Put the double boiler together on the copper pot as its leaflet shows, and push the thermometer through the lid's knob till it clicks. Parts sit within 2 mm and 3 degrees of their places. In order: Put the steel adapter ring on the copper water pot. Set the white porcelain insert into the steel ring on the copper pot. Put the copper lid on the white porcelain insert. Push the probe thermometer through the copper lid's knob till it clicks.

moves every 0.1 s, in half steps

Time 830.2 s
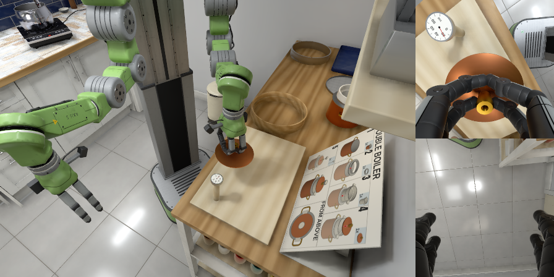C547 R407640329500600500583500444126t518426647i518574647m482574647r482426647e419603401 L518644378500600499458501591000t519506642i518497640m482485645r482516645e513608450

L580468548502492500500
L595488554502490500500
L600498559502488500500
L598500559500488498500
L599500557500488498500
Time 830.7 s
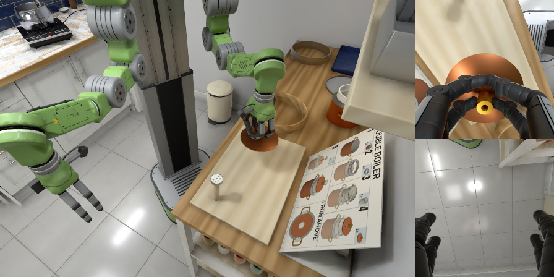C547 R408640329500600500583500444126t518426647i518574647m482574647r482426647e419603401 L542642391500600499449500586000t519506642i518497640m482485645r482516645e520606460

L599500557502486498500
L598500559502486498500
L600500559502486498500
L598496559500486498500
L599494557500484498500
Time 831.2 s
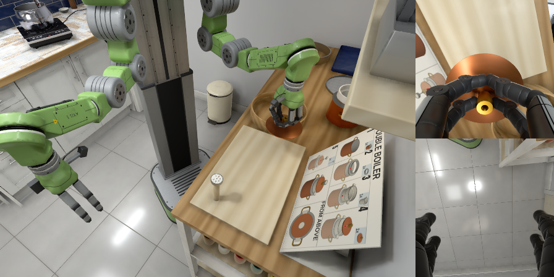C547 R408640329500600500583500444126t518426647i518574647m482574647r482426647e419603401 L568641406500600500439500579000t519506642i518497640m482485645r482516645e527605466

L599492557500484498500
L598490559502486500500
L596488559500486500500
L597486557500486498500
L597488557500486498500
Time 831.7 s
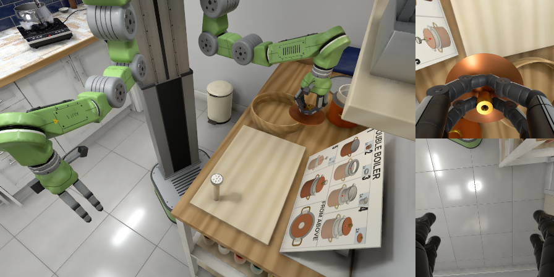C547 R408640329500600500583500444126t518426647i518574647m482574647r482426647e419603401 L593639420499600500429499570000t519506642i518497640m482485645r482516645e537603467

L597486557500484498500
L595488556500486498500e554480504
L597486557500486498500e558476504
L597488557500486498500
L597490557501486496500
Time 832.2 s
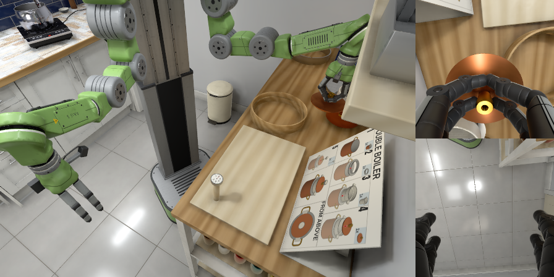C547 R408640329500600500583500444126t518426647i518574647m482574647r482426647e419603401 L619637434498600500420499560000t519506642i518497640m482485645r482516645e553598468

L595490556501488496500
L595492556500488498500
L593496554500490498500
L589498552501490496500
L578500546
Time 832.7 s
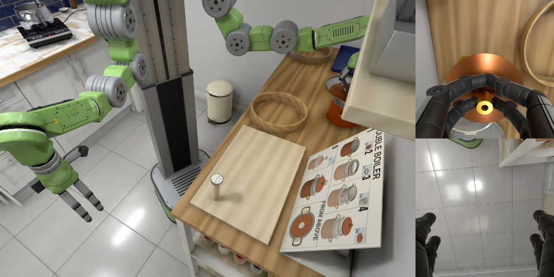C547 R408640329500600500583500444126t518426647i518574647m482574647r482426647e419603401 L643636448498600501415498552000t519506642i518497640m482485645r482516645e571593471

L567500540499496496500
L554500532
L545500527
L532502517
L523500511
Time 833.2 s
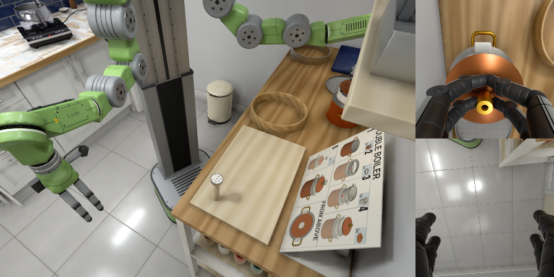C547 R408640330500600500583500444126t518426647i518574647m482574647r482426647e419603401 L656638455499600500414499551000t519506642i518497640m482485645r482516645e582588474

L509498505500500498500
hold
hold
hold
hold
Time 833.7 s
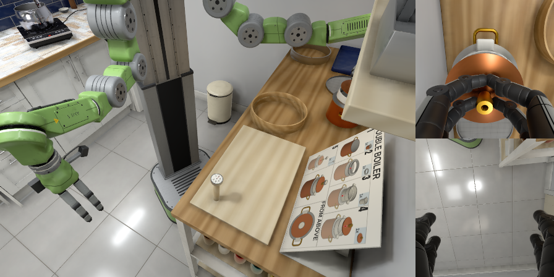C547 R408640329500600500583500444126t518426647i518574647m482574647r482426647e419603401 L657638456500600500414500551000t519506642i518497640m482485645r482516645e583588474

hold
hold
L498502500
L496508499
L496510501
L496510501
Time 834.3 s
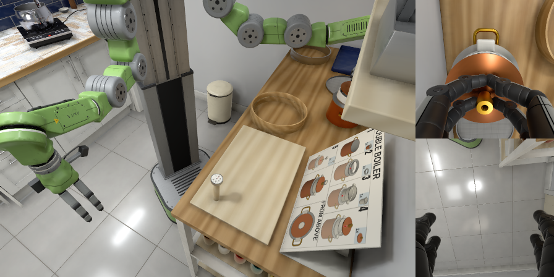C547 R408640329500600500583500444126t518426647i518574647m482574647r482426647e419603401 L657639455500600500414500551000t519506642i518497640m482485645r482516645e583589474

L496510501
L496510501
L496508501
L498506502
L498504502
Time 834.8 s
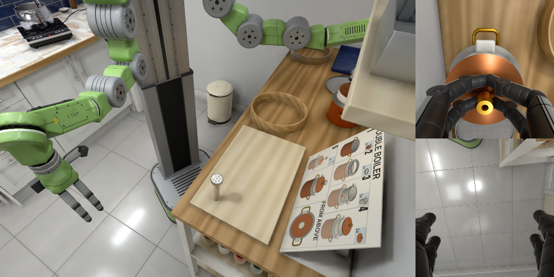C547 R408640329500600500583500444126t518426647i518574647m482574647r482426647e419603401 L657642455500600500414500551000t519506642i518497640m482485645r482516645e583591474

hold
hold
hold
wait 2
L496498501
L494498501
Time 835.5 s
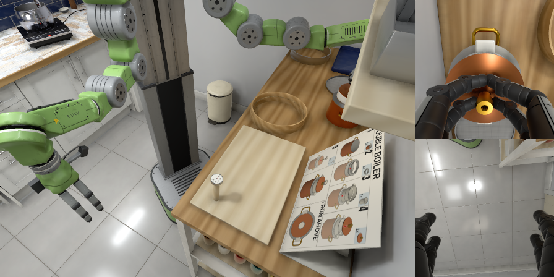C547 R408640329500600500583500444126t518426647i518574647m482574647r482426647e419603401 L657643455500600500414500551000t519506642i518497640m482485645r482516645e583591474

L494498499
hold
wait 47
Lt500488493i500518489m500533481r500467482
L496496501t500506501i500496501m500510495r500490495
Lt500523505i500475506m500487501r500512501
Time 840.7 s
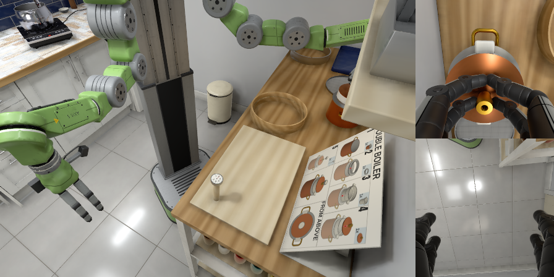C547 R408640330500600500583500444126t518426647i518574647m482574647r482426647e419603401 L656642455500600500414500551000t519509642i518495641m482483645r482517645e582591474

Lt500525504i500471506m500482501r500517501
L496492501t500520503m500481501r500519501
L494476499m500489501r500511501
L487462494500502498500i500495500m500497500r500504500
L461464478498508498500
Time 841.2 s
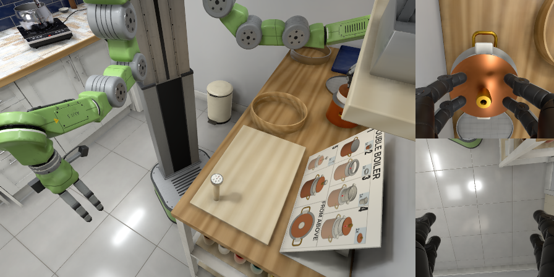C547 R408640330500600500583500444126t518426647i518574647m482574647r482426647e419603401 L655637454501600500415501552049t519533646i518468647m482466646r482534646e582590473

L433478462497516495500m500501500r500499500
L411490446497522493500
L402496439497524493500
L398502438497526493500
L400504439497528493500
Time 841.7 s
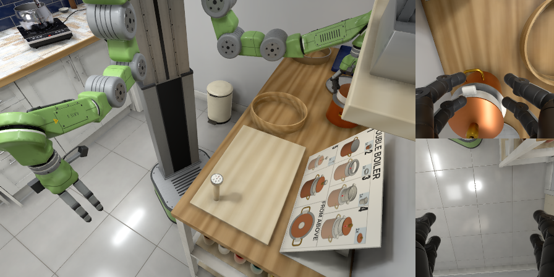C547 R408640329500600500583500444126t518426647i518574647m482574647r482426647e419603401 L632636440508600496427509568050t519533646i518467647m482467646r482533646e563600470

L400508439499530492500e421532490
L400508439499530492500e422530495
L400508439497532492500e426530497
L400508439497532490500e427528499
L400506439500534488500
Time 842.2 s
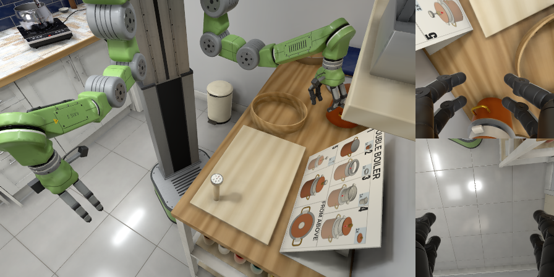C547 R408640329500600500583500444126t518426647i518574647m482574647r482426647e419603401 L607638423517598491450516585050t519533646i518467647m482467646r482533646e542609470

L402506439500534488500
L402508441500534488500
L402508441502534488500
L402508439502534488500
L402506439502532486500
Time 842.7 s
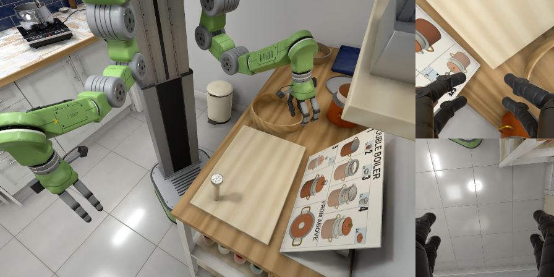C547 R408640329500600500583500444126t518426647i518574647m482574647r482426647e419603401 L581639407525596486480519596050t519533646i518467647m482467646r482533646e527616470

L402508441502532486500
L402508441502532486500
L402508441504532486500e467508493
L402506441504532484500e469502489
L404506441504532484500e472502484
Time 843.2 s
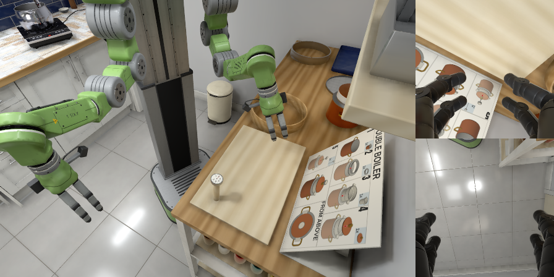C547 R408640329500600500583500444126t518426647i518574647m482574647r482426647e419603401 L556641391535592481511516598050t519533646i518467647m482467646r482533646e517619469

L404508441504530486500e473502478
L404506441504528486500e474500472
L404506439504528484500e471496465
L404506441504526486500e469494461
L404506441504526486500e468492457
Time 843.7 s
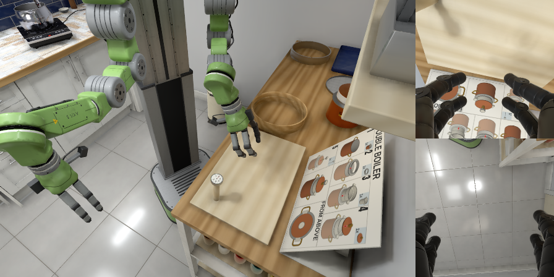C547 R407640329500600500583500444126t518426647i518574647m482574647r482426647e419603401 L530643375542588477536507593050t519533646i518467647m482467646r482533646e509618461

L405506442504524486500e464488454
L407506444504522488500
L415506449503516492500
L424508454503512494500
L437506460
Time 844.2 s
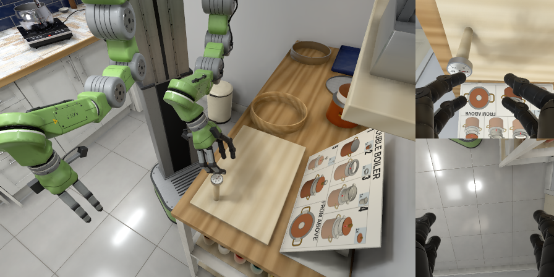C547 R407640329500600500583500444126t518426647i518574647m482574647r482426647e419603401 L508645360546585474550499587050t519533646i518467647m482467646r482533646e500614449

L450504468
L463502476
L472502484
L485500492
hold
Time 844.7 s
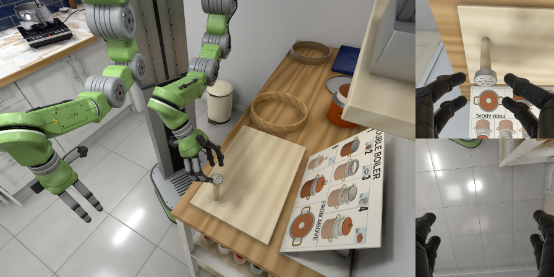C547 R407640329500600500583500444126t518426647i518574647m482574647r482426647e419603401 L500646355546585474550499587050t519533646i518467647m482467646r482533646e495612443

hold
hold
hold
hold
L503500505
L505500505
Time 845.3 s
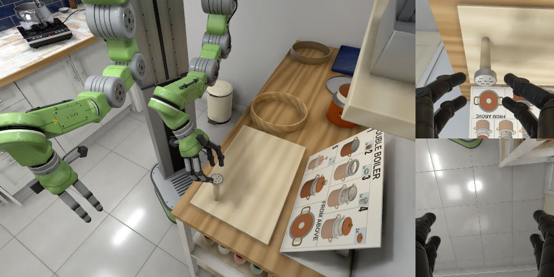C547 R407640329500600500583500444126t518426647i518574647m482574647r482426647e419603401 L500646355546585474550500587050t519533646i518467647m482467646r482533646e495612443

hold
hold
hold
L500514502t500505500i500495500m500495500r500505500e499516496
L500528502t500507500i500493500m500493500r500507500e500524498
L499536504m500494500e500520502
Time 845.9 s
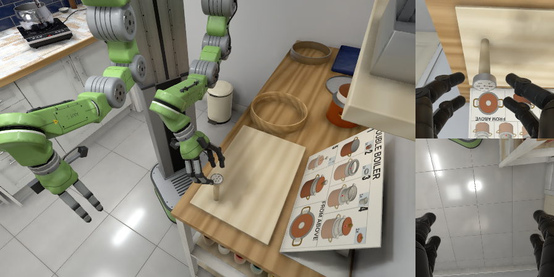C547 R407641329500600500583500444126t518426647i518574647m482574647r482426647e419604401 L500650355546585474550500587057t519537646i518464647m482463646r482536646e495615443

L500530502
L499528504
L501518504
L501510504
hold
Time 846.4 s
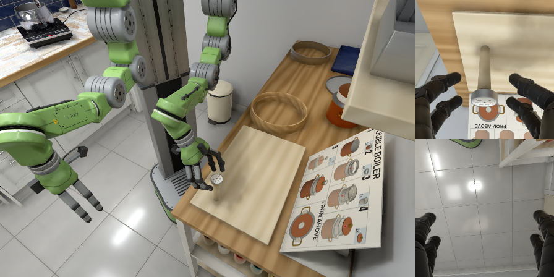C547 R407640329500600500583500444126t518426647i518574647m482574647r482426647e419603401 L500656355546585474550500587064t519540646i518460647m482460646r482540646e495617444

hold
hold
L500500502t500494500i500506500m500506500r500494500
L502502502t500489500i500511500m500511500r500489500
Lt500488500i500512500m500512500r500488500
Lt500488500i500512500m500512500r500488500
